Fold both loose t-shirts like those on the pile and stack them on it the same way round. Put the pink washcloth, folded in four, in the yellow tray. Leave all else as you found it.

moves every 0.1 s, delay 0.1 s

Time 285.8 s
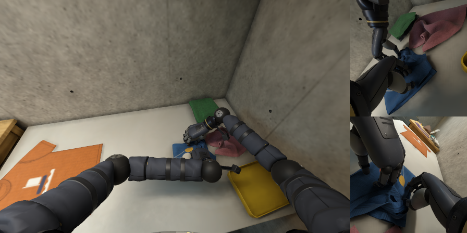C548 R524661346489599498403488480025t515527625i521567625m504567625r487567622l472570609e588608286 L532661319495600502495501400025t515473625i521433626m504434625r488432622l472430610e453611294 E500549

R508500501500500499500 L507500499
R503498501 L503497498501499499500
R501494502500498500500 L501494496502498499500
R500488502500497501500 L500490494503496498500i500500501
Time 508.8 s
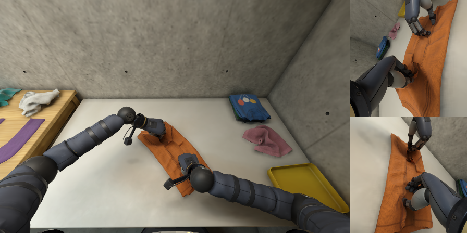C548 R508656310499600502475498597026t515526624i521567625m504567625r488568622l473570609e593619264 L479649351507597523401505509000t515460625i522447626m504452626r487453622l472451610e397600288 E500549

hold
Ri501500500 L499500499
L496502498501500500500
L493505496
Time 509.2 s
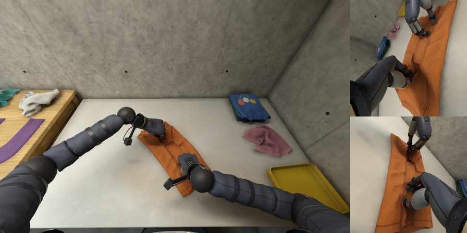C548 R508656310499600502475498597026t515526624i521567625m504567625r488568622l473570609e593619264 L478650350507597524401505509000t515460625i522447626m504452626r487453622l472451610e397600287 E500549

L491506495502500500500
L491505495
L491505496501500500500
L492505496501500500500
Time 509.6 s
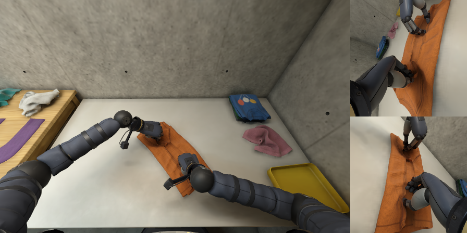C548 R508656310499600502475498597026t515526624i521567625m504567625r488568622l473570609e593619264 L474652348507596526401505509000t515460625i522447626m504452626r487453622l472451610e394601284 E500549

hold
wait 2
L500500500
hold
hold
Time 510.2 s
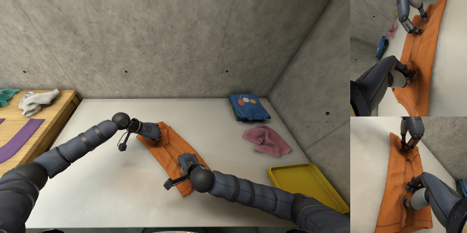C548 R508656310499600502475498597026t515526624i521567625m504567625r488568622l473570609e593619264 L473653348507596527401505509000t515460625i522447626m504452626r487453622l472451610e393601283 E500549

Lt505461478i497523489m502511493r500499500
Lt503474488i498513494m501502497r500493501l499495500
Lt501499497i499495499m500487500r499483501l498484501
Lt500516499i499485500m500482501r499481500l500478500
Lt500520500i500483500m501479501r501487499l501484500
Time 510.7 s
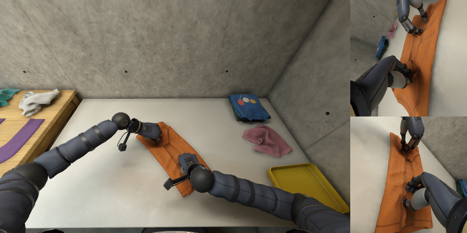C548 R508656310499600502475498597026t515526624i521567625m504567625r488568622l473570609e593619264 L473653348507596527401505509004t515461623i521442626m503442626r487439623l471437610e393601283 E500549

Li500486499m501486499r501492499
Lt500507500i500495499m501494499r501494499l501496499
Lt500501500r500496500
Li500501500
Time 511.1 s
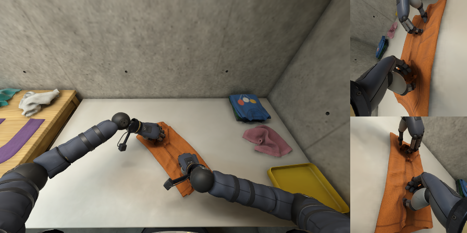C548 R508656310499600502475498597026t515526624i521567625m504567625r488568622l473570609e593619264 L473653348507596527401505509033t515477624i521429625m504429625r488430621l472428609e393601283 E500549

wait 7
L500500499
L499500497
L496500495
L494500492
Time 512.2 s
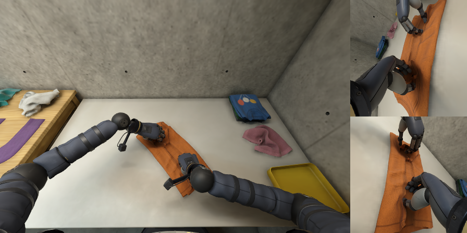C548 R508656310499600502475498597026t515526624i521567625m504567625r488568622l473570609e593619264 L473653347507596527401505509033t515477624i521430625m504429625r488429622l473427609e392600282 E500549

L492500491
L491499491
R500499500 L490497494500499500500
R501493501 L490492498499497500500
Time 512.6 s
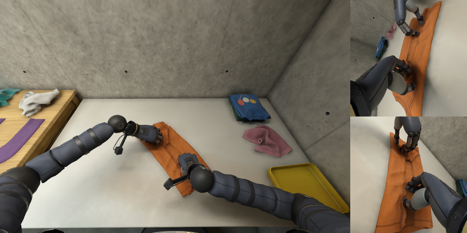C548 R508656310499600502475498597026t515526624i521567625m504567625r488568622l473570609e593619264 L469652343507596527401505509033t515477624i521430625m504429625r488429622l473427609e388599278 E500549

R502485502 L490487502497494501500
R503480503 L490483504495492501500
R504479503 L491482504495492501500
R504483504 L491485504496492501500
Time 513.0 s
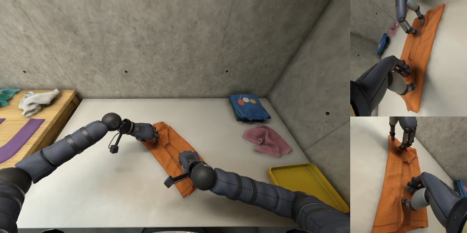C548 R509650310499600502475498597026t515526624i522567625m504567625r488568622l473570609e593618266 L465646344504597522400504500033t515477624i521430625m504429625r488429622l473427609e385596279 E500549

R504487505500498499500 L492489504496492501500
R505489507500497499500 L493491504496493500500
R506490508500495499500e509489509 L492493505497494500500
R507491509500494499500e512488509 L492494505497494500500
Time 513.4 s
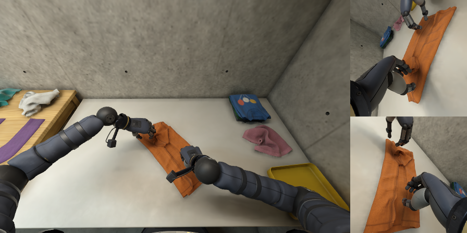C548 R511644313500600502472498596026t515526624i522567625m504567625r488568622l473570609e595615270 L461642346501599517401503488033t515477624i521430625m504429625r488429622l473427609e384594279 E500549

R508492510501492499500e513487508 L493493505497493500500
R508492511501491499500 L493494505497493500500
R509492512501490499500 L493494505498494500500
R510493513501489499500 L494495505498495500500
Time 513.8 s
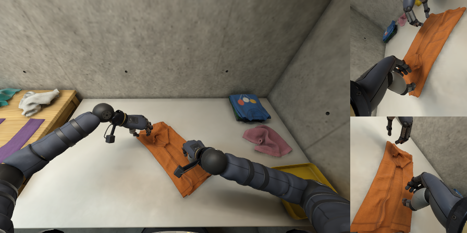C548 R515640317502600503460498592026t515526624i522567625m504567625r488568622l473570609e601609273 L458639348500599513402502478033t515477624i521430625m504429625r488429622l473427609e383592279 E500549

R511494515501487499500 L494496505498495500500
R512496516501486498500 L495497506498495500500
R513497516502485498500 L495498506499495500500
R513498517502484499500 L495498506499495499500
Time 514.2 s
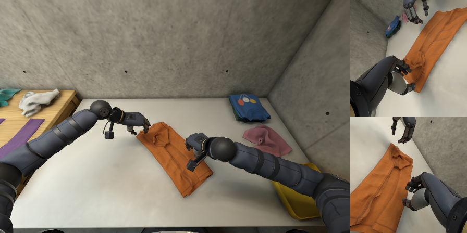C548 R520638324504600505443498582026t515526624i522567625m504567625r488568622l473570609e609601275 L455638350499600510404502471033t515477624i521430625m504429625r488429622l473427609e382591280 E500549

R512499516502485499500 L496499506499495499500
R507499510502491499500 L498499503
hold
R500500500500500500500
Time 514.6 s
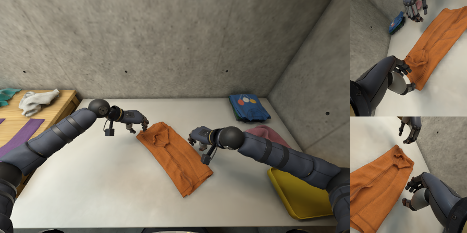C548 R524638329504600509429496571026t515526624i522567625m504567625r488568622l473570609e612596275 L454637352499600509406502466033t515477624i521430625m504429625r488429622l473427609e382591280 E500549

L500500500
R498500502500499500500t500498500i499502500m500502500r500502500l500502500 L500500500500499501500t500499500r500501500l500501500
R489500511501492499500 L499501501501496501500t500494499i500502500m500501500
R480500520503486498500i500502500 L498501502502493500500t500499500i500499500m499500500
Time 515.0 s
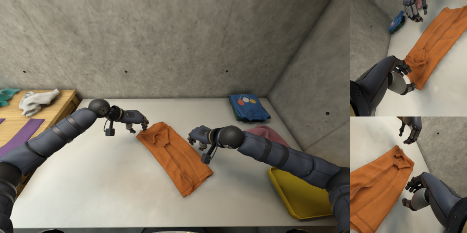C548 R522638332504599510426497567029t515525624i521568625m504569625r488569622l473571609e611596277 L454637352498600509407502464031t515475624i521430625m504429625r488430622l472427609e382591280 E500549

R477500523504484497500 L497501503503492500500t500493499i500503500m500502500
R477500522504484497500 L497501502503492501500t500502500i500500501m500501500e496497496
R478500521504485498500 L498501501502493501500i500501500
R479501521504485499500 L499501502502493500500t500504501
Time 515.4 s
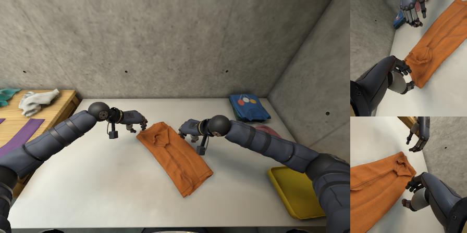C548 R512638342505599516412497548030t515524624i521569625m504569625r488570622l473572609e603595287 L453638353496599513412503453028t515474624i521431626m504431625r488430622l472428609e381591278 E500549

R480501521504486500500 L499502502502493500500
R481501520504486500500 L499502502502493501500
R481501519504487499500 L499502502502494501500
R482501518503488499500 L499502502502494500500
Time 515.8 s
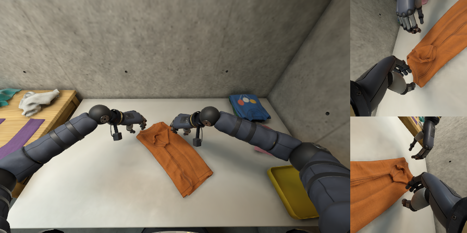C548 R504639351502597523404496528030t515524624i521569625m504569625r488570622l473572609e595593295 L452639354494599515417503444030t515476625i521431625m504431625r488430622l472428609e381592276 E500549

R482502517503488500500 L499503502502494500500
R483502517503488501500 L500504502502495501500
R484502516503489501500 L500504502502495501500
R485502516503490500500 L500503502502495500500
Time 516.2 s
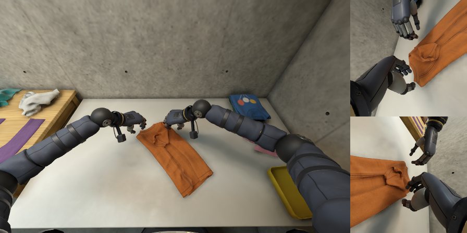C548 R496639358498596527401495511030t515524624i521569625m504569625r488570622l473572609e587592301 L452640355492598517422505438030t515476625i521431625m504431625r488430622l472428609e381594275 E500549

R485503515502490500500 L500503502501495500500
R485502514502490501500 L499504502501495500500
R486503513502491501500 L499505502501496500500
R487503513502492501500 L500505501501497500500
